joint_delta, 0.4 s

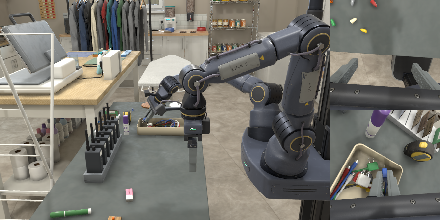R joints 47 62 70 96 -110 65 16, 616 -283 861, 55 -14 -82, 45 -78 44, 9. L joints 9 6 -7 98 -20 72 -11, 387 376 1005, 0 0 -100, 0 -100 0, 110. Torso joints 463. Base. Camera 391 1159 1426, 9 -94 -34, -100 -8 -2

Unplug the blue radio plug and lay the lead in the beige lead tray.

R499500500500501501501519 B500500500
